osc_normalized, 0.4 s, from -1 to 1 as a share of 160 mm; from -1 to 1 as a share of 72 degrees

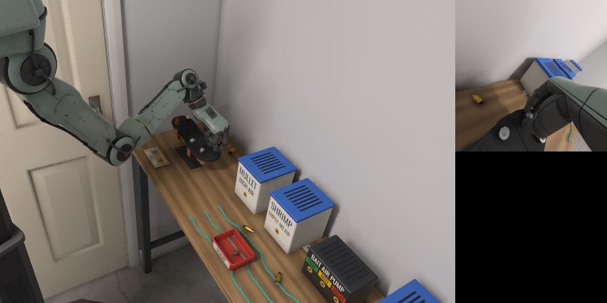R 657 -107 120, -1 0 -100, 12 -99 0, 13, tips 21 39 149, 31 71 150, 8 72 149, -14 51 68. Base. Camera -297 -788 1014, 66 43 -62, 60 -79 9

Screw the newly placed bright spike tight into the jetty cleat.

[-0.006, -0.003, 0.000, 0.000, -0.001, 0.442, 0.60, -0.006, -0.031, -0.002, -0.004, 0.043, -0.002, 0.000, 0.023, 0.000, 0.000, -0.017, 0.049, 0.000, 0.000, 0.000]
